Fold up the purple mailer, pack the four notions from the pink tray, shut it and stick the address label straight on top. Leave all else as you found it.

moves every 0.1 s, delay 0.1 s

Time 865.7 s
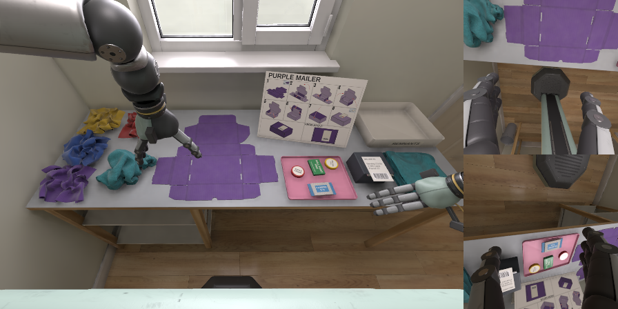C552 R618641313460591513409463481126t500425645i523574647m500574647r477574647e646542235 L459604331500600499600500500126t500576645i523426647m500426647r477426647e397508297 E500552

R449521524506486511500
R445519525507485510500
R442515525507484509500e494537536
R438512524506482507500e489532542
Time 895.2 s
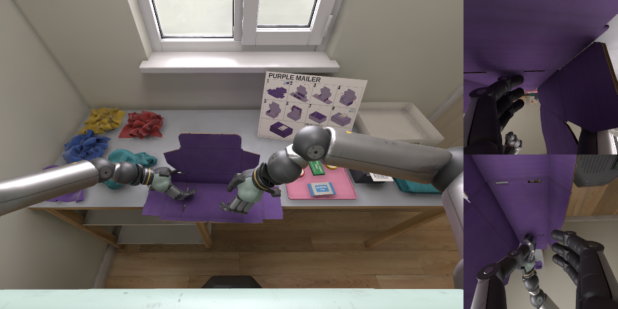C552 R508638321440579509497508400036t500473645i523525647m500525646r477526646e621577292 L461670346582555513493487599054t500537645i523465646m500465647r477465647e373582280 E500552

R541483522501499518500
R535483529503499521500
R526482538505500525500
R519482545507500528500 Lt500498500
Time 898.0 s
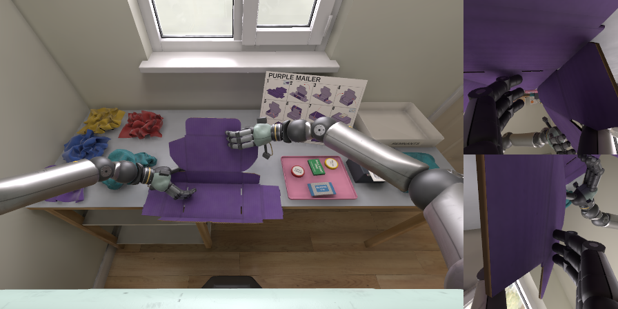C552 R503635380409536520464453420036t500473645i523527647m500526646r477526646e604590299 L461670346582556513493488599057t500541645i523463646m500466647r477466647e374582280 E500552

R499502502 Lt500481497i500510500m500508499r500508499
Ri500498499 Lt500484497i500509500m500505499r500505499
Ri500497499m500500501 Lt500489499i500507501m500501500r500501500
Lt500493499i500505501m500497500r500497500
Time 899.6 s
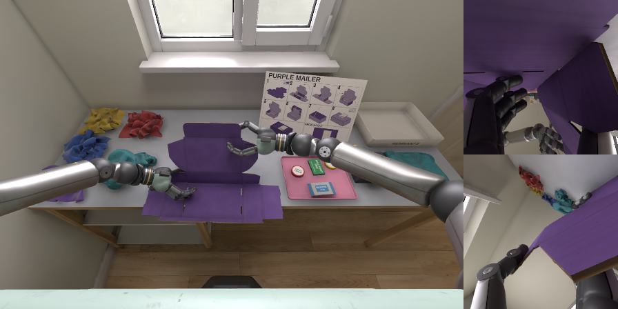C552 R503625364403508524489575435039t500470645i523528647m500526646r477526646e617591288 L461670346582555514492487599052t500539644i523464645m500469646r477469646e374582280 E500552

R499520484528500497500i500493498
R500518491516500498500t500506499i500496499 Lt500495500
Rt500508499 Lt500493500i500502502m500501500r500501500
Rt500510499i500504501 Lt500490499i500503501m500502500r500502500
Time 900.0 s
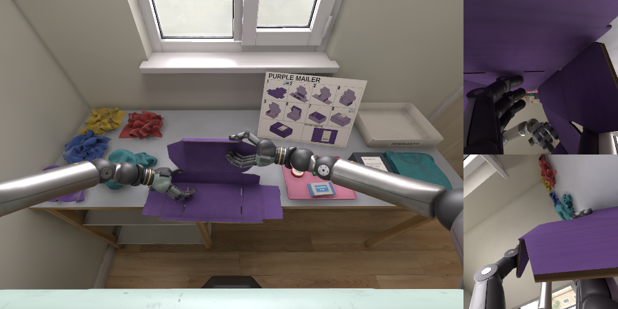C552 R503629359403502525491589456042t500466646i523518645m500526646r477526646e617593286 L461670346582555514492487599055t500540645i523464645m500468646r477468646e374582280 E500552

Ri500506501 Li500504501
Rt500511498i500508502
R506504498498501499500t500506498i500514502m500505500r500504500 Lt500494500i500503502m500499500r500499500
R519499494494501500500t500502498i500520502m500508500r500508500 Lt500496500i500502502
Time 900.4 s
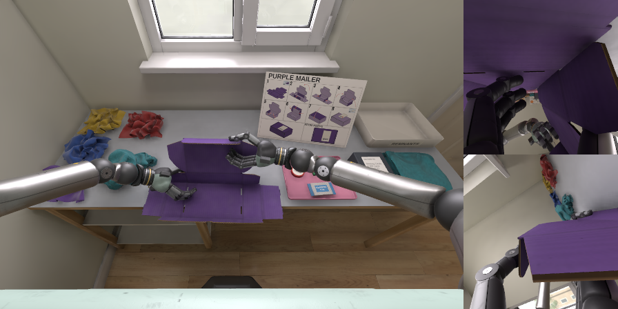C552 R503629359403503526491589456041t500469646i523521645m500527646r477527646e618593285 L461670346582555514492487599051t500538644i523464645m500469646r477469646e374582280 E500552

R533497492490501500500t500498498i500523501m500509500r500509500 Lt500497500i500501502m500498500r500498500
R543498493488501500500t500498499i500518500 Lt500499500i500500502
R547500494488501500500t500499499i500512499 Lm500498500r500498500
R543502495487501499500t500497500i500501500
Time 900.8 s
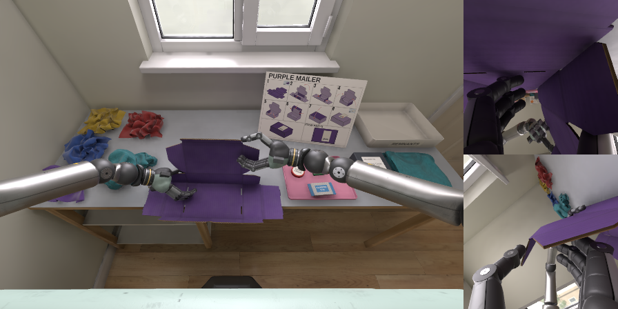C552 R518628356404506527490582444051t500467644i523543647m500535646r477535646e628587277 L461670345582555514493487599052t500538645i523465644m500468646r477468646e374582280 E500552

R535507495484501497500t500496500i500493500 Lt500499500i500499502
R525513494481503495500i500491500
R514520493478505491500i500493500
R504528491475507488500 Lt500497500i500500502m500501500r500501500
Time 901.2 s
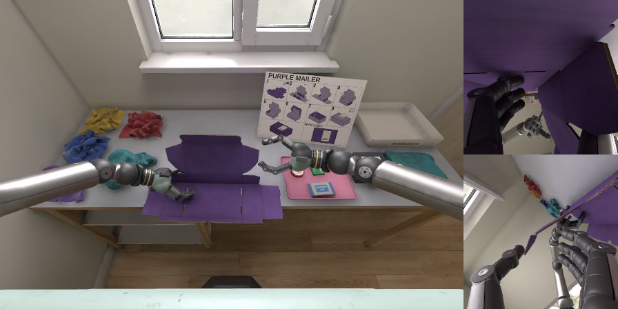C552 R532632353406519527491566425055t500463644i523538646m500535646r477535646e633581272 L461670345582555514493487599054t500538645i523466644m500467646r477467646e373582280 E500552

R497532491472508486500
R492534492471508484500
R490535494470508483500
R489536495470509483500
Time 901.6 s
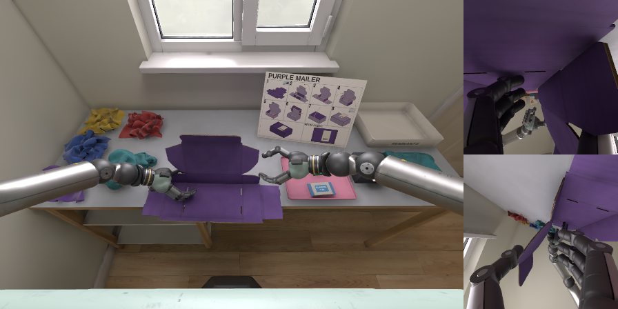C552 R530649349418553522491525404055t500463644i523536646m500535646r477535646e631580277 L461670345582555514493486599053t500538645i523466644m500467646r477467646e374582280 E500552

R489535496470509483500e476502535 Lt500498500
R488535498470508483500
R491527500476507486500 Lt500499500i500499502m500499500r500499500
R494514499
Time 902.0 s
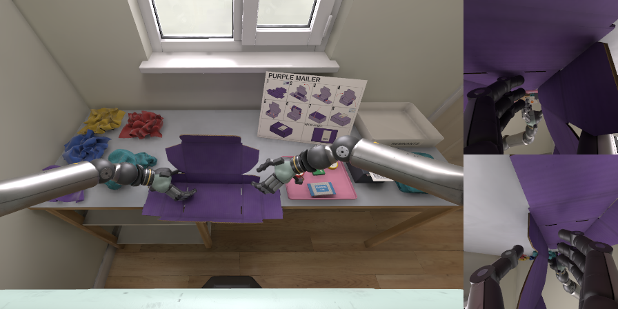C552 R526663348433574506481490402055t500463644i523536646m500535646r477535646e619582292 L461670345582555514493487599053t500538645i523466644m500467646r477467646e374582280 E500552

R499504499497501497500
hold
hold
Lt500498500i500500502m500501500r500501500
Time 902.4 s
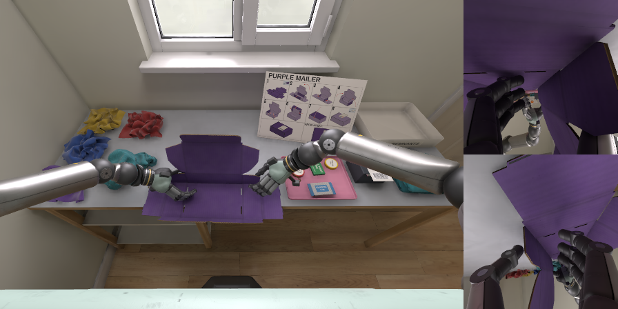C552 R526665347436577502478485404055t500463644i523536646m500535646r477535646e617582293 L461670345582555514493487599054t500538645i523466644m500467646r477467646e373582280 E500552

R498500501 Lt500497500
R497500502
R498501502
hold
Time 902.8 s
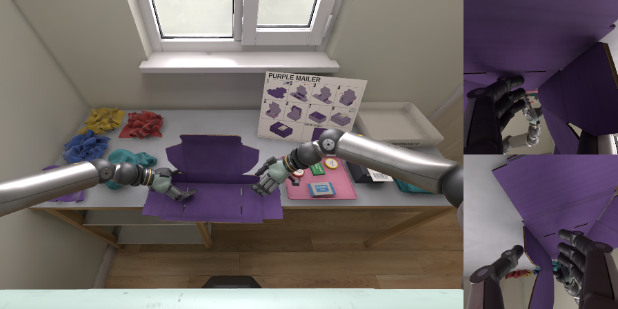C552 R526665347436577502478485404055t500463644i523536646m500535646r477535646e617582293 L461670345582555514493487599053t500538645i523466644m500467646r477467646e374582280 E500552

Lt500498500
R499500500 Lt500499500m500499500r500499500
Rm500501500r500501500 Li500499502
R497505496t500496500i500504500m500505500r500504500
R493513489t500494500i500506500m500507500r500507500
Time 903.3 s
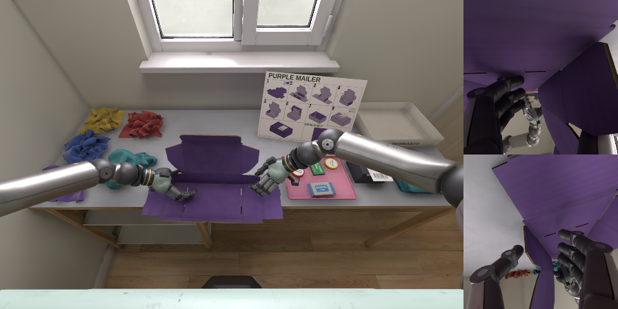C552 R525667346436577502478485404059t500461644i523537646m500537646r477537646e617583293 L461670345582555514493487599053t500538645i523466644m500467646r477467646e374582280 E500552

R490513481500501501500r500506500
R490507474500503501500 Lt500498500
R489501473500505500500
R484500474499506500500t500499501 Lm500500501r500500501
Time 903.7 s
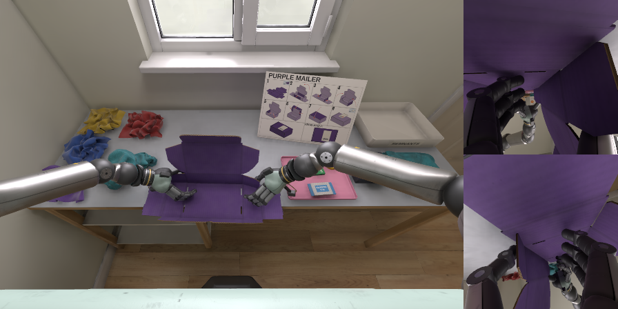C552 R520670336436577506473485405069t500455644i523542646m500542646r477542646e619586288 L461670345582555514493487599053t500538645i523466644m500467646r477467646e373582280 E500552

R479500479499507500500 Li500500503
R474500484500508500500
R470500491500509500500 Lt500499500m500501500r500501500
R469501497500509500500t500503500
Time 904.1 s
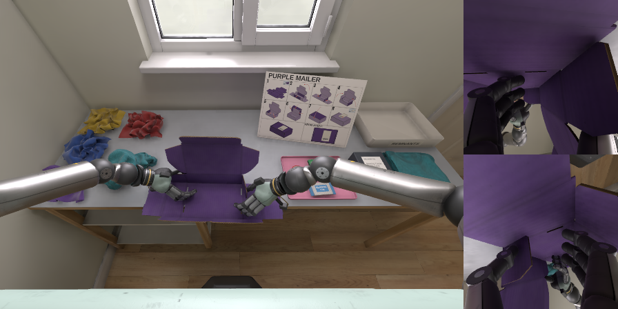C552 R509670331437577514461485409071t500454645i523542646m500542646r477542646e618591287 L461670345582555513493487599053t500538645i523467644m500467647r477467647e373582280 E500552

R471500505500509500500 Li500499502
R474500510500508500500t500503500e482508512 Lt500499500
R478500515500506500500t500503500
R483500517500504500500
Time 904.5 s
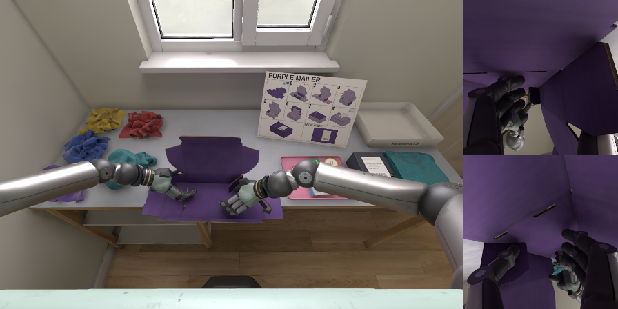C552 R499670334439577520452484414068t500457645i523542646m500542646r477542646e610595291 L461670345582555513493487599053t500538645i523466644m500467647r477467647e374582280 E500552

R498499511500501500500
R519498503500497500500 Li500499502
R535496496500495500500
R541493492500494500500t500499500
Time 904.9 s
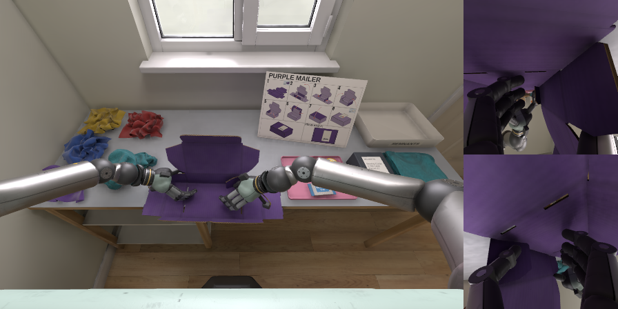C552 R506669336439577518454484412066t500458645i523542646m500542646r477542646e614593290 L461670345582555513493487599053t500538645i523466644m500467647r477467647e374582280 E500552

R541489488500494500500
R539483484500496500500t500498500 Lt500499500
R535480479500497501500
R531480473
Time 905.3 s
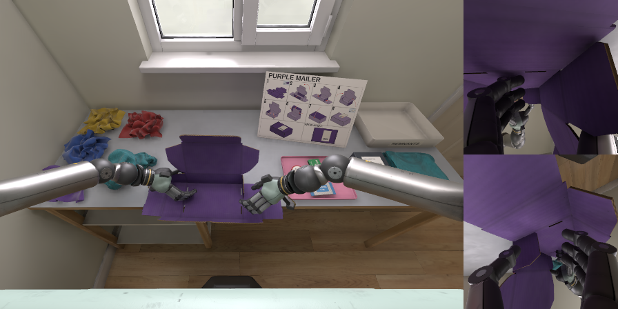C552 R525661327437576515461485409068t500457645i523542646m500542646r477542646e628584279 L461670345582555513493487599053t500538645i523466644m500467647r477467647e374582280 E500552

R525484466
R515491460499500500500
R507497454499502500500
R500502451500503500500
